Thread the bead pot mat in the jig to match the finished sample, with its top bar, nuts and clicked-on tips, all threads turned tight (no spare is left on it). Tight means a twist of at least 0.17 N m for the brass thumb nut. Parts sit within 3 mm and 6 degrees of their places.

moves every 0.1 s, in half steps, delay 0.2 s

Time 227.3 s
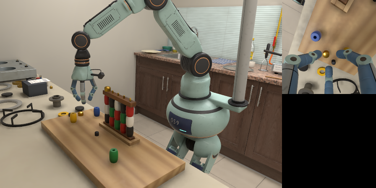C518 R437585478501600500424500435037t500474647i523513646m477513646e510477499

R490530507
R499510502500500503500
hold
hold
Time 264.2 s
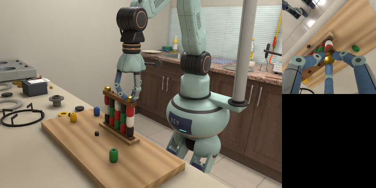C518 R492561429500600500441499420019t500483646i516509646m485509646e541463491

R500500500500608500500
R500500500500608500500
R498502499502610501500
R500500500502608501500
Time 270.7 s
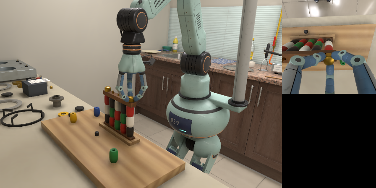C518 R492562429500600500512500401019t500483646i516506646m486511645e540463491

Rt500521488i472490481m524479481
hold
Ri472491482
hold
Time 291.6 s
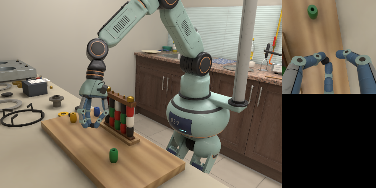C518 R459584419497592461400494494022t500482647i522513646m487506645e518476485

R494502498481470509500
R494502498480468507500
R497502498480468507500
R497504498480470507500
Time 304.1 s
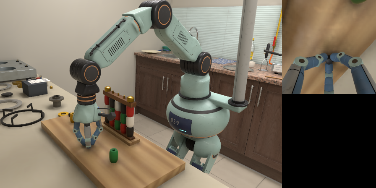C518 R457601416500600500426500433010t500488646i511506646m487507646e511495468

R500482500
R502462501
R504436505
R506416512
R512410524
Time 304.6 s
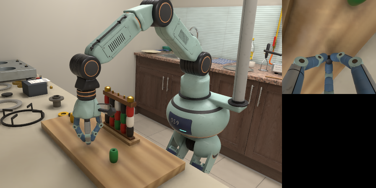C518 R457595417500600500426500433010t500488646i511506646m487507646e512493469

R518412536
R526420549
R530428560
R534436565
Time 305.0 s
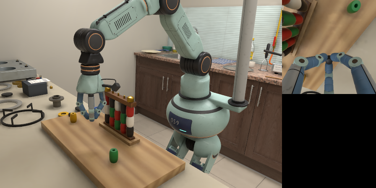C518 R460576423499600500426499433010t500488646i511506646m487507646e518482476

R538440570
R538446573
R536450572
R532470558
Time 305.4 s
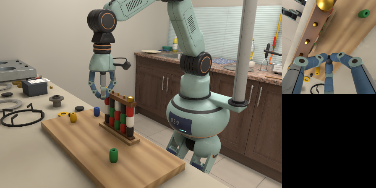C518 R468562438499600499426499433010t500488646i511506646m487507646e528469488

R520494540
R510502520
hold
R500500500501500498500
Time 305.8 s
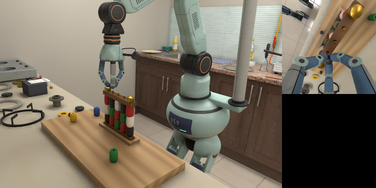C518 R474557449499600500426499433010t500488646i511506646m487507646e537462497

hold
hold
R500502500501490498500
R500504500501480498500
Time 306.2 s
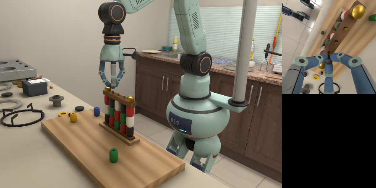C518 R474557449500600500426500433010t500488646i511506646m487507646e537462497

R500506500501472498500
R502506501501468498500
R503506500501468498500
R501506498501470498500
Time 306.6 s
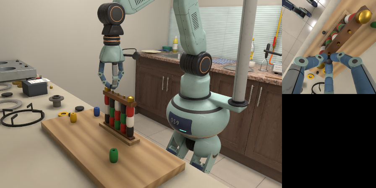C518 R474558449501600501438502422010t500488646i511506646m487507646e537462497

R500506500501474498500
R500504500501478498500
R502506501
R501510498500496500500
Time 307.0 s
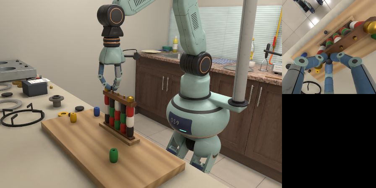C518 R474559449502600503456503410010t500488646i511506646m487507646e536463496

R500512500
R500512500
hold
hold
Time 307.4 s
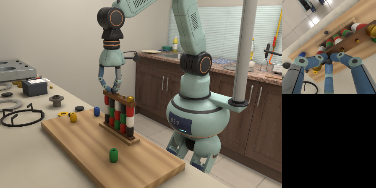C518 R474561449502600503459503409010t500488646i511506646m487507646e535463496

hold
R500502500t499514493i482491489m519489488
R500506500t499520488i474486481m527485480
R500510500t499521488m528484479
R500512500t499520488i474486481
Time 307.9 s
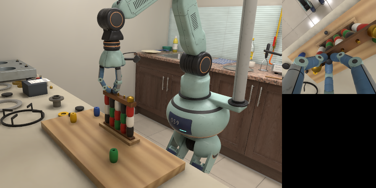C518 R474562449502600503459503409009t500488646i510506646m488507646e535463495

R500516500t499520488
R500520500t499520488i474487481m527485480
R498500499500500500500t500521487i474486480
R500500500
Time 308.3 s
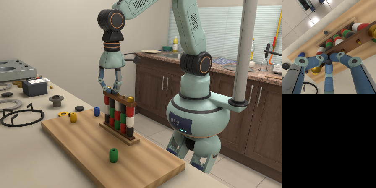C518 R474563449501600502459503409008t500489646i510505645m488507645e535463495

hold
hold
hold
hold
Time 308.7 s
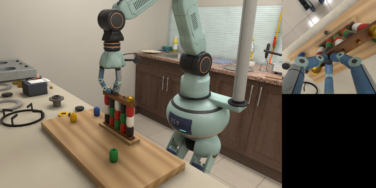C518 R474563449501600502459503409008t500489646i510505645m488507645e535463495

Rt500520488i475486481m525485482
R500502500501500498500t500510495i487493493m513492493
Rt500499500i500500501m500500501
Rt500498500i502501500m498501500
Rt500496500i503502500m497502500
Rt500494500i506504500m495504500
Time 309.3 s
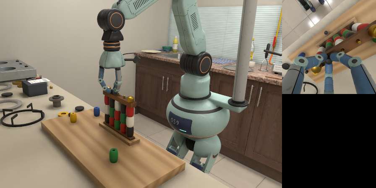C518 R474562449502600503459503409011t500487646i511505646m487507646e535463495

Rt500493500i507505501m493504501
Rt500496500i508506501m493505501
Ri507505501m493504501
R500482500i506504502m494504502
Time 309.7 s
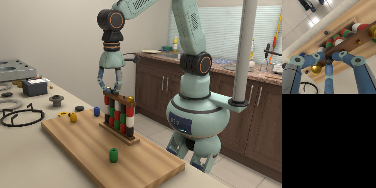C518 R475563449502600503459503409022t500480646i515508645m483510645e535463495

R498452499i506504502m495503502
R483446510500504500500i501500501m501499501
R457462525500508500500i498498500m504497500
R434494536500514500500i497498500
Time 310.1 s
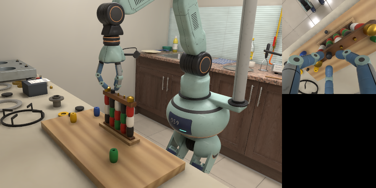C518 R474556449502600503459503409032t500479646i522513647m477514647e536462496

R422524542499518502500
R419540545499520502500
R418544547499520502500
R418546547500520503500
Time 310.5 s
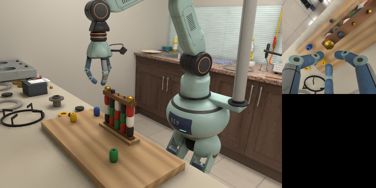C518 R459557457502600502449503414027t500479646i519511647m481511647e530465497

R418546547500518503500
R421546546500518503500
R422544544500518503500
R423550543499520502500
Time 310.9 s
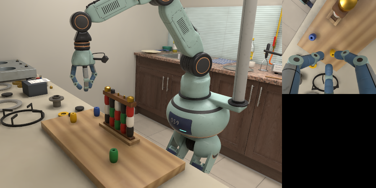C518 R442566467502600501437502422027t500479646i519511647m481511647e517472496

R427558541499520502500
R443572533500514503500
R466586519500506503500
R487584508
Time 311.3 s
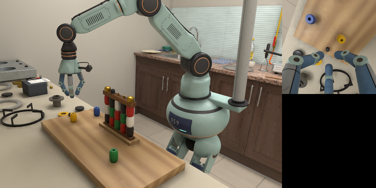C518 R425578476502600500426502432027t500479646i519511647m481511647e503483498

R498570503
R500542500
R500516500
R500502500
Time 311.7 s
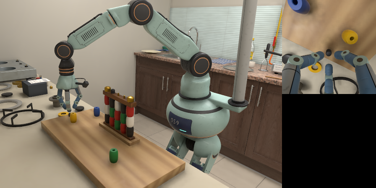C518 R422595478501600500426501433027t500479646i519511647m481511647e496492497

hold
hold
R500508500
R500522503499502502500
R500526503
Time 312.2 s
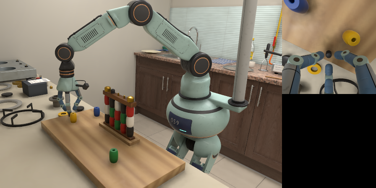C518 R422595478501600500426501433027t500479646i519511647m481511647e495493497

R500522500
R500514500
hold
hold
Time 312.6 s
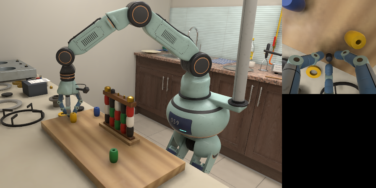C518 R422600478500600500425500434027t500479646i519511647m481511647e494494497

hold
Ri498499500m501499500
Rt500504501i495497500m505498500
hold
Rt500505500i495497499m505497499
Rt500506500i495497500m505497500
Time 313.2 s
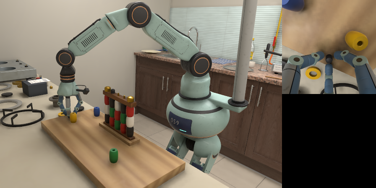C518 R422601478500600500425500434024t500480646i517510647m483510647e494495497

Rt500506500i495497500m504497500
Rt500501500i499500500m502499500
Rt500504497i494496496m505497496
Rt500508495i489493493m510494493
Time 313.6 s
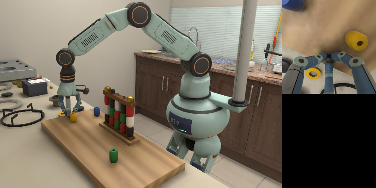C518 R422601478500600500425500434013t500486648i513507648m487507647e494495497

Rt500511494i486491491m514492492
Ri487492492m513493493
Rm512493493
hold
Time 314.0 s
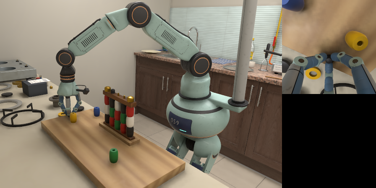C518 R422601478500600500425500434010t500487646i511507646m489507646e494495497

hold
R500478500
R501454498
R505424496
R509406494
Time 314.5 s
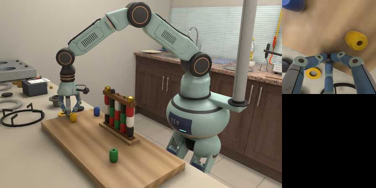C518 R422599478500600500425500434010t500487646i511506646m489506646e494494497

R517398487
R528398479
R541406471
R554414460
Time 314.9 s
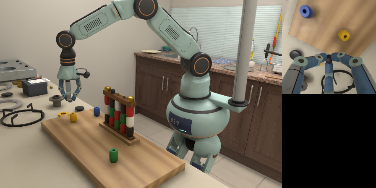C518 R424580477500600500425500434010t500487646i511506646m489506646e502485498

R566430454
R575444449
R582460443
R587474440
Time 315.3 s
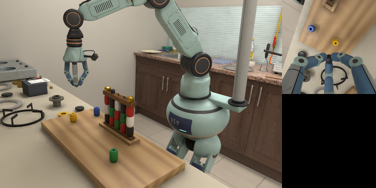C518 R436561469499600500425499434010t500487646i511506646m489506646e514474498

R588486438
R590492439
R591496438
R591496438
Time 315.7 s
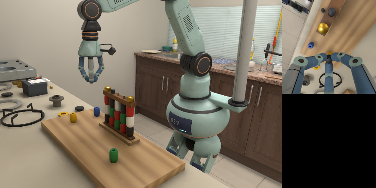C518 R455555457499600500425500434010t500487646i511506646m489506646e527466496

R591500438
R587504440
R568512451
R547516467
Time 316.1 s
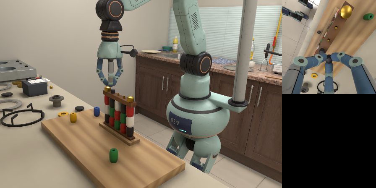C518 R475554443499600500425500434010t500487646i511506646m489506646e537462495

R525512483
R506504495500500500500
hold
hold
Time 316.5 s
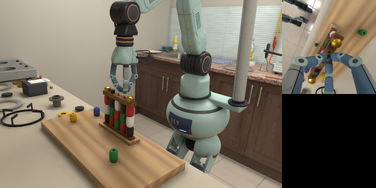C518 R486557435500600500425500434010t500487646i511506646m489506646e541462494

hold
R500502500500510500500
R499504502501520498500
R499506502501526498500
R500506500501530498500
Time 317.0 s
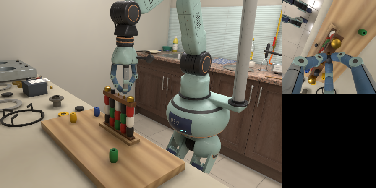C518 R486557435500600500423500436010t500487646i511506646m489506646e540462494

R500506500503532500500
R499506502503532500500
R499506502501526498500
R500504500500520500500
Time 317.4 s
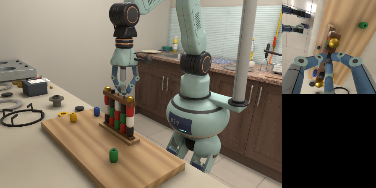C518 R486558436501600502411501455010t500487646i511506646m489506646e540462493

R500506500500512500500
R500510500
R500512500
R500510500
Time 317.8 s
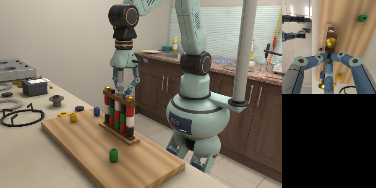C518 R486560436501600502405502469010t500487646i511506646m489506646e539463493

R500506500
hold
hold
R500502500t500511494i485492491m513493493
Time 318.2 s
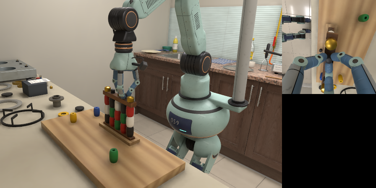C518 R486562436502600502405502469010t500487646i511506646m489506646e538463492

R500504500t500518490i477487484m521488486
R500508500t500522487i473485479m525486481
R500512500i473484479m526485481
R500514500m525487481
R500518500m525488482
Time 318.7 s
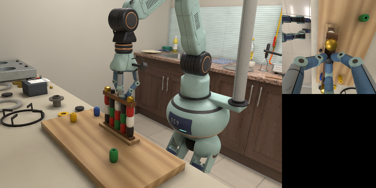C518 R486562436502600502405502469009t500488646i511507646m489506645e538463492

R500522500m526488482
R498500499500500500500m526486481
hold
hold
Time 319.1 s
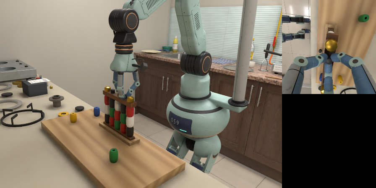C518 R486563436501600501405501469008t500488645i510507645m489505645e538463492

hold
hold
R500502500
Rt500516491i480488486m521490486
